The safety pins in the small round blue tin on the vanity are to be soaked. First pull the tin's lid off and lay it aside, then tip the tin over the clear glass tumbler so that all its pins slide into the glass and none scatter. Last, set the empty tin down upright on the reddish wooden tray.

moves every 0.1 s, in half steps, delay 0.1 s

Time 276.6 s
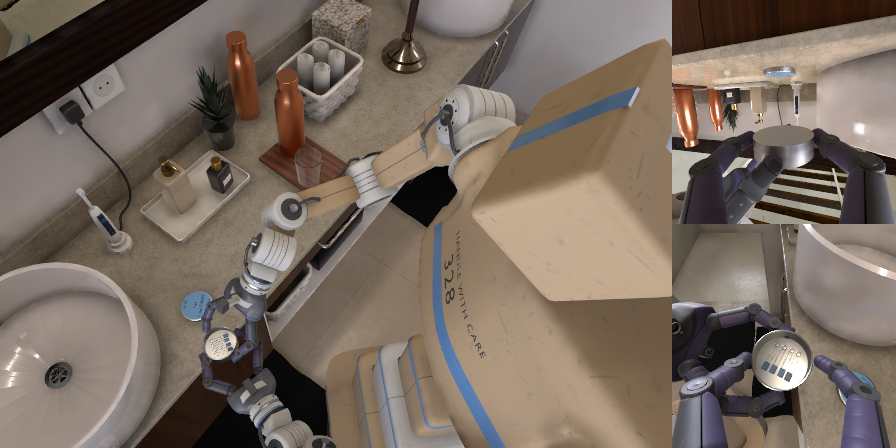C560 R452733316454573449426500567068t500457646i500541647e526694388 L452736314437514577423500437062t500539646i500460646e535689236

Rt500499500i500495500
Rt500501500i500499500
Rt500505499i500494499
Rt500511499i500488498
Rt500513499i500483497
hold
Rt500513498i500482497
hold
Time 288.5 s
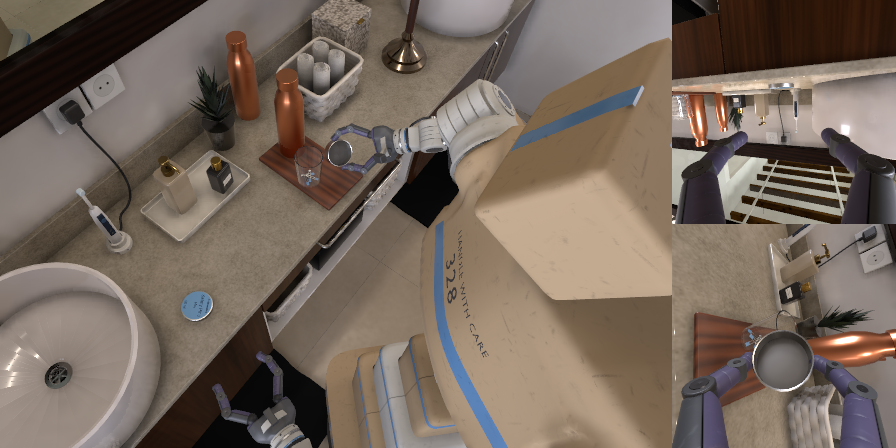C560 R511731436412546514468422554062t500460646i500538647e609681388 L462742302437514577423500437086t500552646i500449647e542693225

R506518501470518492500
R504518502469518495500
R505518504469518495500
R504518502471520493500
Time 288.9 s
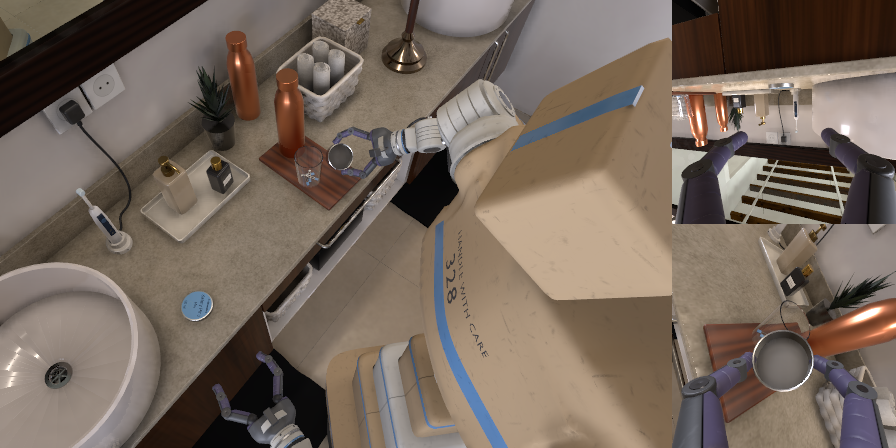C560 R512735437416553514474439575062t500460646i500538647e607683389 L462742302437514577423500437086t500552646i500449647e542693225

R504518502471522493500
R504518502471522493500
R503518500471522493500
R501518502472522495500
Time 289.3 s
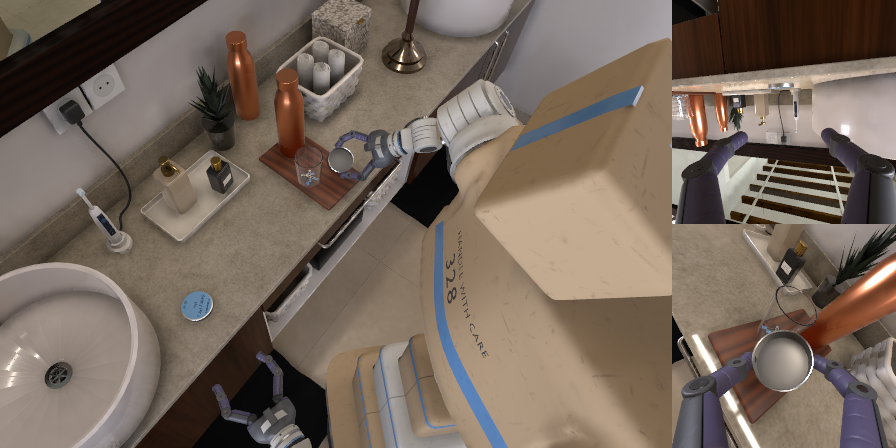C560 R513740438421560514484458589062t500460646i500538647e605685390 L462742302437514577423500437086t500552646i500449647e542693224

R501518502472522495500
R501518502474522494500
R501518502474524494500
R501516502474524494500
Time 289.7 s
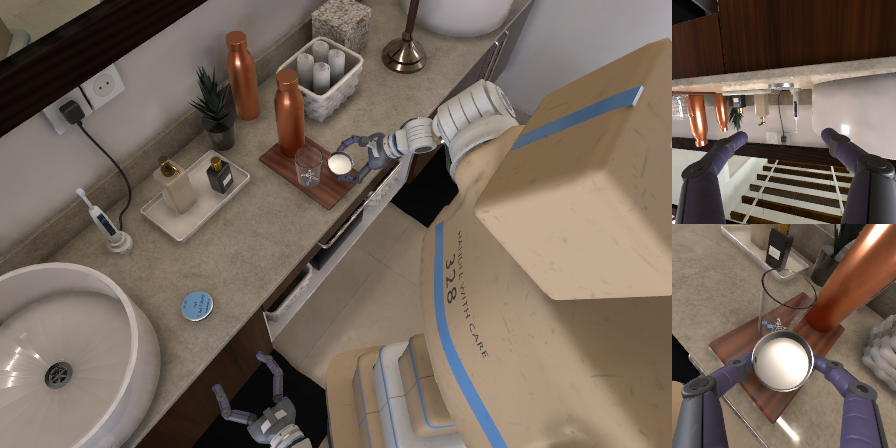C560 R513745438426566514499478597062t500460646i500538647e602687391 L462742302437514577423500437086t500552646i500449647e542693224

R501514502474524494500
R503514500475524493500
R501516502479520495500
R501522502489512498500
